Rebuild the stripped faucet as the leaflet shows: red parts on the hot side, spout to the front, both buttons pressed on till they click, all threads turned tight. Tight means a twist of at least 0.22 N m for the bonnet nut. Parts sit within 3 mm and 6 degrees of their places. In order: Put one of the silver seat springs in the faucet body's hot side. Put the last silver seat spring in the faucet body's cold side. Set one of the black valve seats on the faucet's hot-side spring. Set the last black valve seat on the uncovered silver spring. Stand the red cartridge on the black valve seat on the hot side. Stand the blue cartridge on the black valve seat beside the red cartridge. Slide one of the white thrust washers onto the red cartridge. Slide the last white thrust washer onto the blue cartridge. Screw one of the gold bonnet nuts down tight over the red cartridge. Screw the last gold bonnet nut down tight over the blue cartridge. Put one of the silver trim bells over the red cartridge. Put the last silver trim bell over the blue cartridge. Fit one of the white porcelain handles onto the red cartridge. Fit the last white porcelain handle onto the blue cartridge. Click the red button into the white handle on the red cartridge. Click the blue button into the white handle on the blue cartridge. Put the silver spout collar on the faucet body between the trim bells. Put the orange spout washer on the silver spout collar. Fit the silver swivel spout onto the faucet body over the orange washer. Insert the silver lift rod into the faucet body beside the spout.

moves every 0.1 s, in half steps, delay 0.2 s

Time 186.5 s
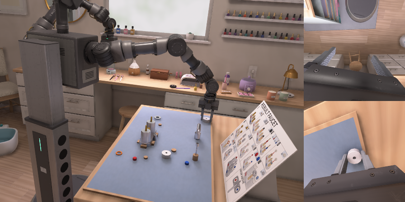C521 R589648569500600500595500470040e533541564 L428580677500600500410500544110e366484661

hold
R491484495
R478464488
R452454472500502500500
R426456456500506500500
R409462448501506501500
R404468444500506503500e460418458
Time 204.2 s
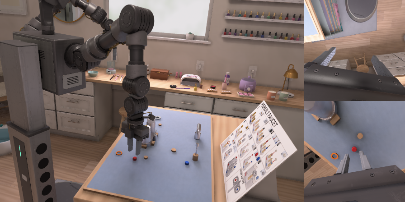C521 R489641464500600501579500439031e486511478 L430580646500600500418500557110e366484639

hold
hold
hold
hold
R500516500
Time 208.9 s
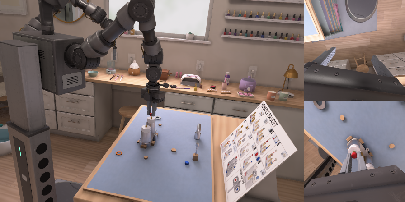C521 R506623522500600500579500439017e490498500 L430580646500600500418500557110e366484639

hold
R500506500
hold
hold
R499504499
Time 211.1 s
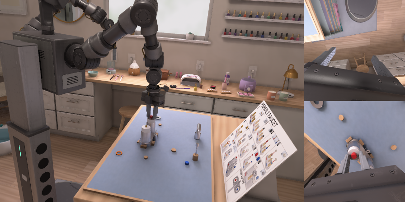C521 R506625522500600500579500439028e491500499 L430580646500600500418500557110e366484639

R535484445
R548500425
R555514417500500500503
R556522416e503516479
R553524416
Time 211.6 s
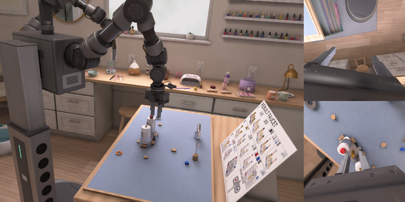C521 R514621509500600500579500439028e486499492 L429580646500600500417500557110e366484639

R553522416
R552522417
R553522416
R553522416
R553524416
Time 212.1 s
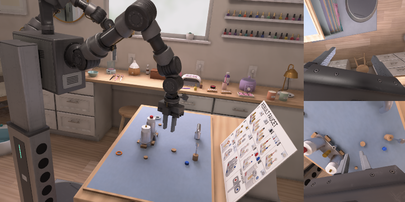C521 R529626486500600500579500439031e490508486 L429580646500600500417500557110e366484639

R552528420
R547538426
R540550436
R525552458
R512548481
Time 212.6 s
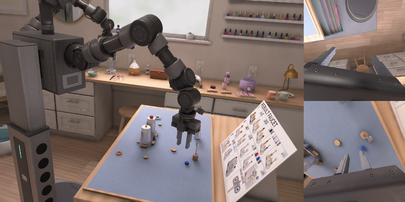C521 R543636463500600500579500439031e497523482 L429580646500600500418500557110e366484639

R503530494
hold
R499500501
hold
hold
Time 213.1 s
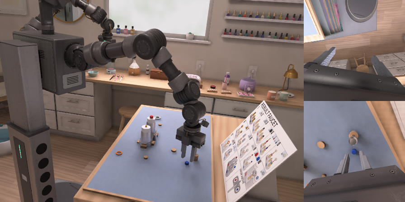C521 R545642461500600500579500439031e499530480 L430580646500600500418500557110e366484639

R501514501
R501528501
R500530500
R500522500
R500512500
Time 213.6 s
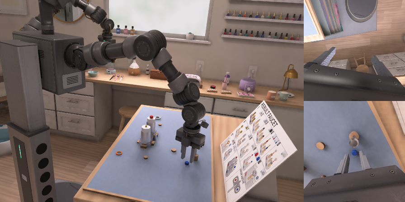C521 R545646461500600500579500439031e500533480 L429580646500600500418500557110e366484639

R499508501
hold
R500504500
R500502500500500500477
hold
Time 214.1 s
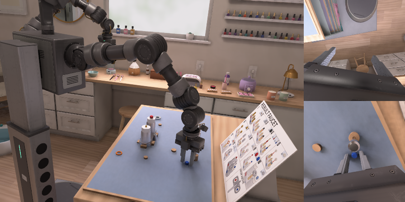C521 R545648461500600500579500439031e500534480 L429580646500600500418500557110e366484639

hold
hold
hold
hold
hold
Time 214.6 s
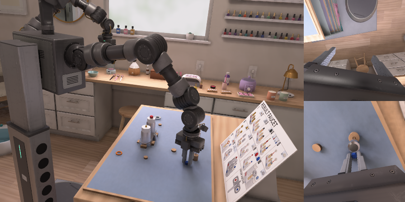C521 R545648461500600500579500439017e500534480 L429580646500600500418500557110e366484639

hold
R493482505
R482462513
R459450530
R438446546
R427448555
R423454560
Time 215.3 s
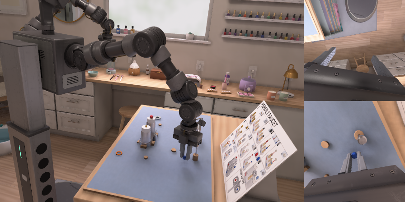C521 R539640465501600500579499439017e495521481 L430580646500600500418500557110e366484639

R420456560
R419456561
R419456561
R420458562
R422460561
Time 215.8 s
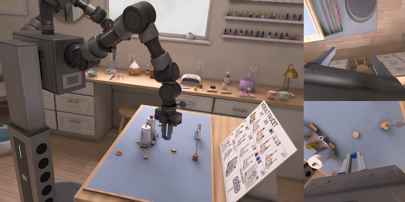C521 R518627481501600500579499439017e484501485 L430580646500600500418500557110e366484639

R426466557
R446486540
R467504524
R486510512
hold
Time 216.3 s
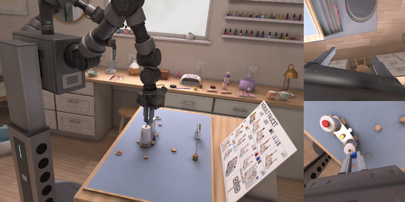C521 R500618495501600500579499439017e476492489 L429580646500600500417500557110e366484639

hold
hold
R500510506
R502520510
R505522507
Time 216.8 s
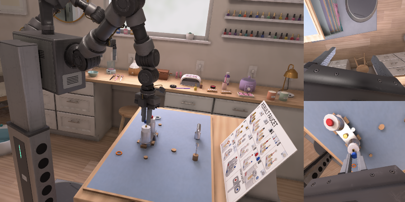C521 R499620496500600500579500439017e477493489 L429580646500600500418500557110e366484639

R504516501
R500514500
R497512500
R499508501
hold
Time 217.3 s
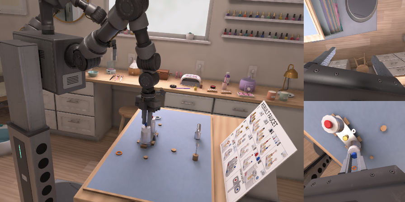C521 R500624497500600500579500439017e481496488 L430580646500600500418500557110e366484639

hold
hold
R499506499
R499508499
R500510500
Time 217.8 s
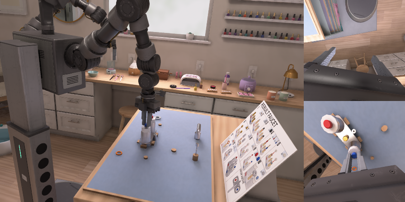C521 R500625497500600500579500439017e481497488 L430580646500600500418500557110e366484639

R499510501
R499512501
hold
hold
R501504499500500500500
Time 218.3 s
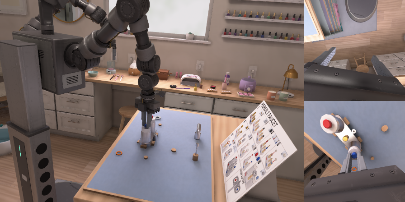C521 R500625497501600500579499439017e482497487 L429580646500600500418500557110e366484639

hold
hold
R500504500
R500502500
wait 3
R500502500500500500511
hold
hold
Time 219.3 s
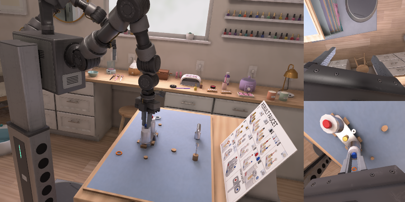C521 R500625497500600500579500439017e481497487 L429580646500600500418500557110e366484639

hold
R499498501
R499482501
R500466511500502500504
R509462544500504500500
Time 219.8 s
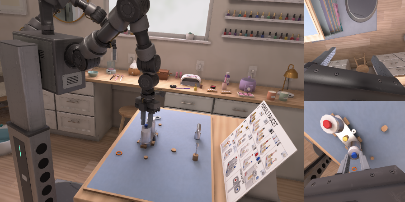C521 R500623497500600500579500439028e480496488 L430580646500600500418500557110e366484639

R514470576500506500511e496476534
R519492597499508501500e518504519
R525510605500510500508
R527520607500510500500
R525522605500510500507
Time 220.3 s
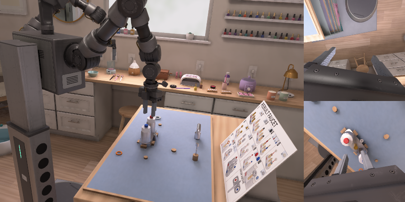C521 R504618518500600500575500434047e484494495 L429580646500600500417500556110e366484639

R524522609501510501500
R523520611503510500500e546526562
R522518608501510499500e542528561
R525522605501510499500e537524575
R525530602501510499500e533526582
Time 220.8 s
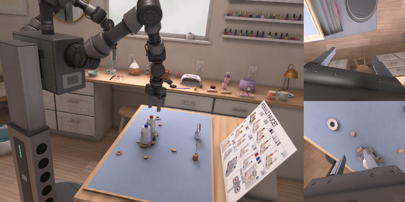C521 R511623546500600499568500427054e499502514 L429580646500600500417500557110e366484639

R522540600501508499500e537542572
R516560583501508501500e538556565
R512574558501506501500
R508570529501504499500
R505552510
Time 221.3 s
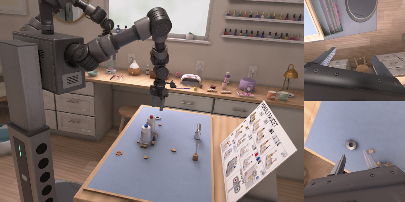C521 R516636569499600499562500422054e509516535 L429580646500600500417500557110e366484639

R500526503
R500508500
hold
hold
R500516500
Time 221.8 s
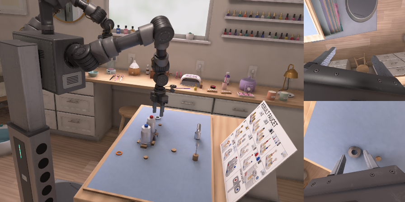C521 R516643570500600500561500421054e511521539 L429580646500600500418500557110e366484639

R500530500
R500528500
R500518500
R499512499
R499508499
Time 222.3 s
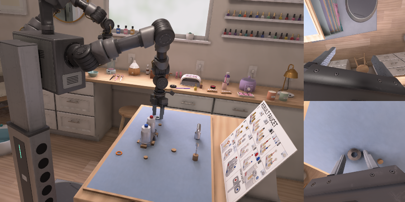C521 R517648571500600500562500421054e513525540 L430580646500600500418500557110e366484639

R500506500
hold
hold
R499502501500500500476
hold
hold
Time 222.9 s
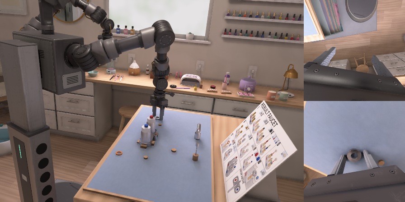C521 R517649570500600500562500421054e513525540 L430580646500600500418500557110e366484639

hold
R500502500
hold
hold
hold
R500482500
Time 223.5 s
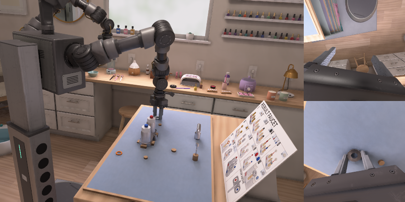C521 R516649570500600500562500421040e513525540 L430580646500600500418500557110e366484639

R500458497
R497434489
R492420479
R486422457
R483434436
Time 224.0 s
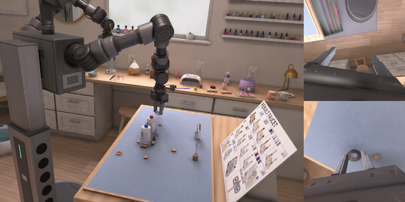C521 R516635568500600500561500421040e509515533 L430580646500600500418500557110e366484639

R481450417e460454405
R478468406e458464404
R474478402e455472404
R474482402e451474408
R474482402e443470414
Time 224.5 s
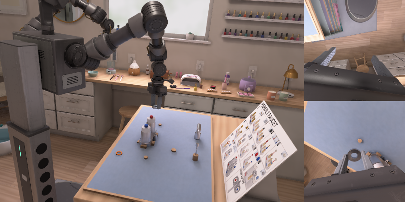C521 R511622547500600501561500421040e499506508 L430580646500600500418500557110e366484639

R475482403e436466425
R475482400e429464432
R475486400e427468438
R477502407e439480446
R480518419e457494455
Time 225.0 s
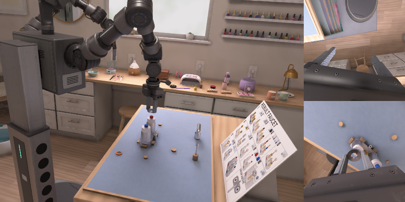C521 R504617520500600500562500421040e483500487 L429580646500600500417500557110e366484639

R488532448e485508472
R496538477
R500526494
hold
hold
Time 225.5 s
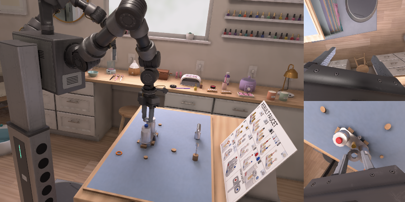C521 R501624508500600500561500421040e481503480 L430580646500600500418500557110e366484639

hold
hold
hold
R503504500
hold
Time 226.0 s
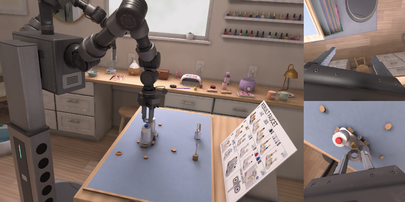C521 R501624508500600500561500421040e481503480 L429580646500600500418500557110e366484639

R500502500
hold
hold
hold
R506520505
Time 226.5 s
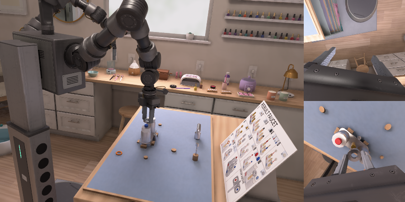C521 R501624508500600500561500421040e481503480 L429580646500600500418500557110e366484639

R510536510
R509542508
R506538503
R503528500
R497520500
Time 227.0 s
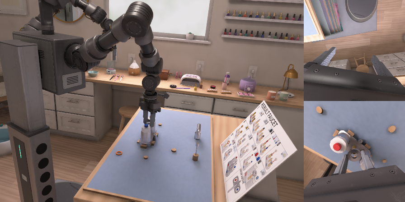C521 R503631509500600500561500421040e487510480 L430580646500600500418500557110e366484639

R497518500
R499524501
R500538500
R500548500
R500540500
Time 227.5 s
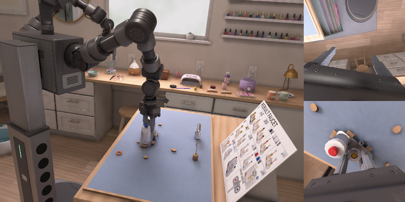C521 R503638509500600500562500421040e491517479 L429580646500600500418500557110e366484639

R500526500
R500512500
hold
hold
R500504500
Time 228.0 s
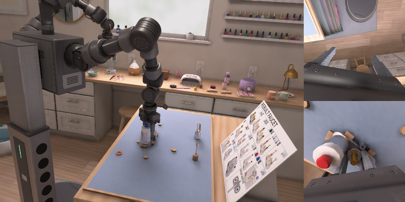C521 R503644509500600500561500421040e494522479 L429580646500600500418500557110e366484639

R500504500500500500510
R500504500500500500508
hold
hold
R500500500
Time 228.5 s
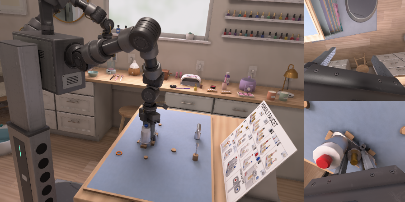C521 R503644509500600500561500421049e494522479 L429580646500600500418500557110e366484639

R500482500
R499460501
R497442500
R496432499
R493420490
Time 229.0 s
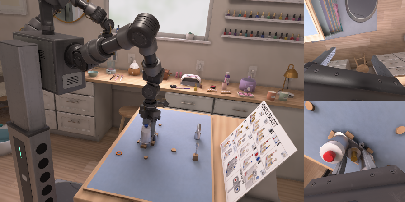C521 R503636509500600500561500421048e490515479 L430580646500600500418500557110e366484639

R485416478500500500495
R468440452
R452470428501500501493
R445504419
R442524419
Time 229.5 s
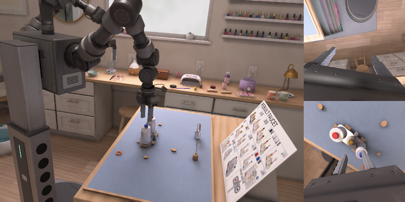C521 R497619500500600500561500421041e471498476 L429580646500600500417500557110e366484639

R440532423500502500500
R438532426
R430534435
R427542446
R446562464
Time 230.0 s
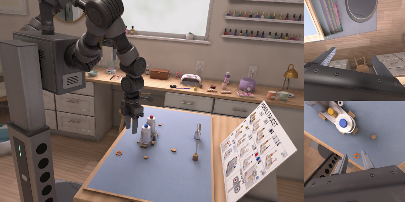C521 R480626479500600501561500421041e456502463 L430580646500600500418500557110e366484639

R471578481499502501500
R490574493
R497554497
R500526500
hold
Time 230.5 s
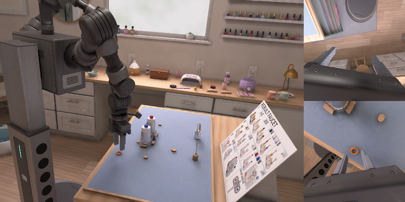C521 R472643474500600500560500420041e457517453 L430580646500600500418500557110e366484639

R496502502
hold
hold
R501516499
R500526500
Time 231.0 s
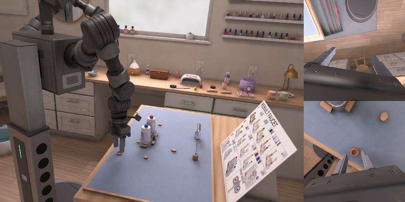C521 R471644474500600500560500420041e457518453 L429580646500600500418500557110e366484639

R500522500
R499516499
R500510500
R499508501
hold
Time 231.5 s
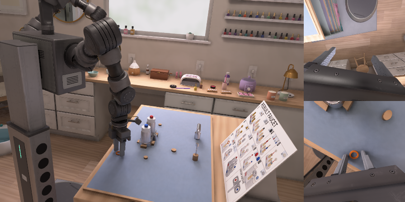C521 R471648474500600500560500420041e460523452 L429580646500600500418500557110e366484639

R500504500500500500479
hold
hold
hold
hold
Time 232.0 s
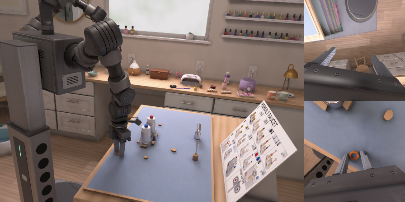C521 R472649474500600500560500420028e460523452 L429580646500600500418500557110e366484639

hold
R497502500500500500491
hold
R500502500
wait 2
R500482500
R500460500
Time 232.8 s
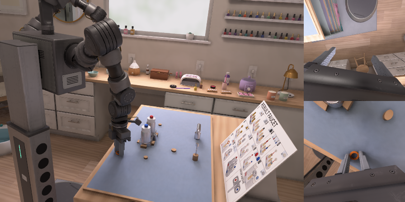C521 R471649474500600500560500420028e460523452 L429580646500600500418500557110e366484639

R499434501
R502418504
R516412509
R533420520
R554444539
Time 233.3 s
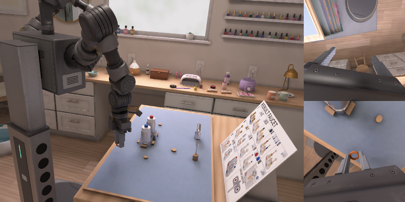C521 R472633474500600500560500420028e453505459 L429580646500600500418500557110e366484639

R570472557
R573486568
R567488575
R558486581
R553488584
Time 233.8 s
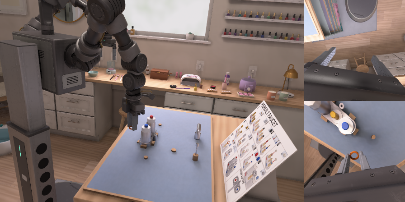C521 R490621490499600500560500420028e465498472 L430580646500600500418500557110e366484639

R547508579
R541528565
R527540539
R510542512
R501526501
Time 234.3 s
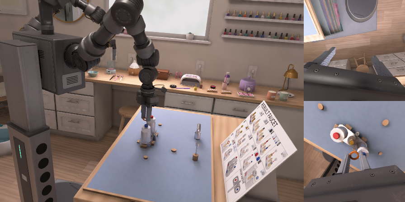C521 R501623508499600500560500420028e481503481 L429580646500600500417500556110e366484639

R497508500
hold
hold
hold
hold
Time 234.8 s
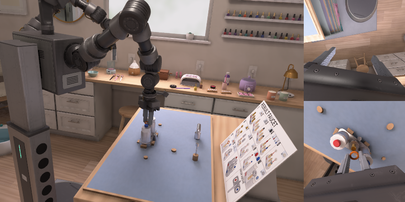C521 R501627508500600500560500420028e484506480 L429579646500600500418500557110e366484639

R504514501
R506524505
R507528507
R509528505
R504522504
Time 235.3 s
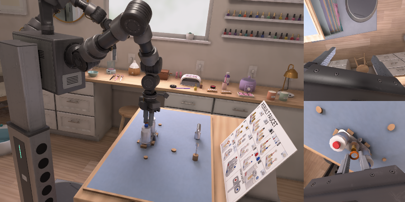C521 R502630509500600500560500420028e487509480 L429580646500600500418500557110e366484639

R501516501
R500516500
R499518499
R500528500
R500540500
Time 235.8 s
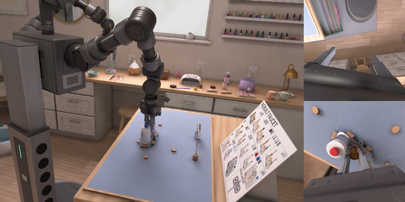C521 R503635510500600500560500420028e490514480 L429580646500600500418500557110e366484639

R500536500
R500524500
R500512500
hold
hold
